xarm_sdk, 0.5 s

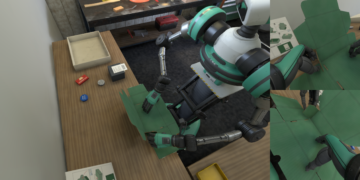R 378 -50 16, 1 0 -100, 90 44 1, 96, tips 16 -12 123, 21 106 124, 4 106 125, -13 107 122, -28 104 102. L 477 139 59, 13 -49 -86, -93 23 -27, 26, tips 13 -22 125, 21 -63 126, 4 -63 126, -12 -63 122, -28 -65 109. Base. Camera 686 294 867, -24 -51 -83, -92 40 3
right.set_servo_cartesian([377.7, -50.3, 16.2, 179.3, 0.3, 115.8])
right.set_gripper_position(850)
right.move_thumb(15.5, -12.4, 122.9)
right.move_index(21.0, 106.0, 124.1)
right.move_middle(4.5, 106.5, 125.3)
right.move_ring(-12.5, 106.7, 121.6)
right.move_little(-28.1, 104.4, 102.2)
left.set_servo_cartesian([477.3, 139.1, 58.7, -162.5, -25.2, -111.3])
left.set_gripper_position(229)
left.move_thumb(13.0, -21.8, 125.5)
left.move_index(20.8, -62.7, 125.5)
left.move_middle(3.7, -62.6, 125.6)
left.move_ring(-12.4, -62.8, 121.7)
left.move_little(-27.7, -65.0, 109.2)
base.move(0.0, 0.0, 0.0)

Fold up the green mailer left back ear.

right.set_servo_cartesian([372.5, -54.6, -1.5, 184.0, -0.1, 115.7])
right.set_gripper_position(786)
right.move_thumb(15.4, -12.5, 123.3)
right.move_index(21.1, 105.6, 124.2)
right.move_middle(4.9, 97.7, 129.0)
right.move_ring(-12.6, 106.7, 121.6)
left.set_servo_cartesian([466.4, 80.8, 48.3, -166.5, -7.0, -106.1])
left.set_gripper_position(146)
left.move_thumb(14.6, -31.1, 124.4)
left.move_index(20.9, -62.1, 125.4)
left.move_middle(3.7, -62.5, 125.5)
left.move_ring(-12.4, -63.3, 121.7)
left.move_little(-27.7, -64.9, 109.2)
base.move(0.0, 0.2, 0.0)
